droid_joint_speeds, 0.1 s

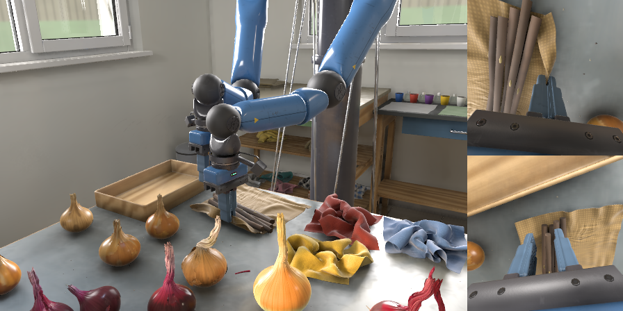R joints -20 17 92 -1 -106 -65, 520 -63 77, 5 0 -100, -99 9 -5, 30. L joints -17 32 59 0 -92 -80, 596 54 29, -1 0 -100, 99 -14 -1, 3. Torso joints 656. Base. Camera 1262 589 452, -75 -58 -31, -60 80 -3

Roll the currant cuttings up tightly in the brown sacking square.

[0.00, 0.00, 0.01, 0.00, 0.00, 0.00, 0.68, 0.01, 0.04, -0.13, 0.00, 0.10, -0.01, 0.97, 0.000, 0.000, 0.000, 0.00]
